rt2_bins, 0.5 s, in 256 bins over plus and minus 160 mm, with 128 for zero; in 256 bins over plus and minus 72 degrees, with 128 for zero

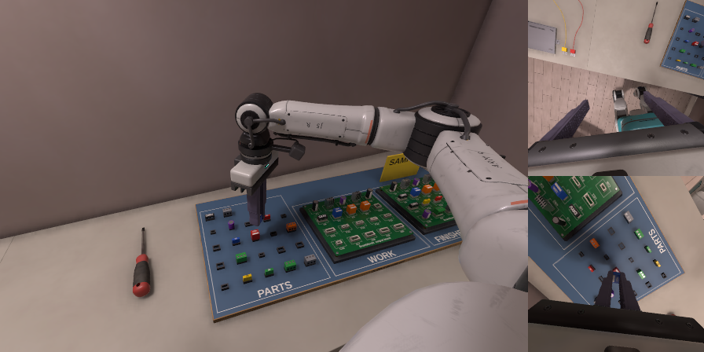R 479 -353 92, 0 0 -100, -36 93 0, 15. L 350 130 396, 0 0 -100, 0 -100 0, 128. Base. Head -42 34. Camera 135 -60 521, 61 -56 -57, -68 -74 0

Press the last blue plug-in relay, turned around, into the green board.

0 88 47 137 128 127 52 255 128 128 128 128 128 128 0 128 128 128 128 128
